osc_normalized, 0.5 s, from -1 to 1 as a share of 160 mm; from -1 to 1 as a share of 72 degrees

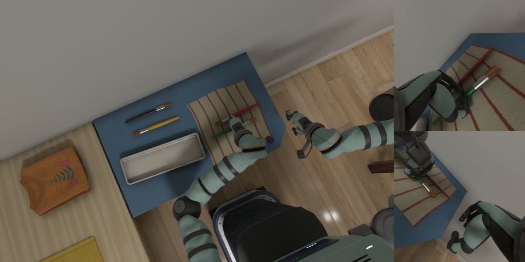R 466 -212 862, 5 0 -100, 100 0 5, 15, tips 14 20 90, 14 59 91, 5 36 62. L 545 -31 810, 6 0 -100, -100 -4 -6, 6, tips 14 -25 90, 16 -49 92, 6 -38 53. Base. Camera 425 177 1845, 16 -7 -99, -41 -91 0

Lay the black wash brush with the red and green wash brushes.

[0.000, 0.000, 0.000, 0.000, 0.000, 0.000, 0.62, 0.000, 0.000, 0.000, 0.000, 0.000, 0.000, 0.000, 0.000, 0.000, 0.165, 0.237, 0.240, -0.002, -0.006, -0.008, 0.54, -0.008, 0.039, 0.000, -0.013, -0.067, -0.007, 0.000, 0.006, 0.042, 0.000, 0.000, 0.000]
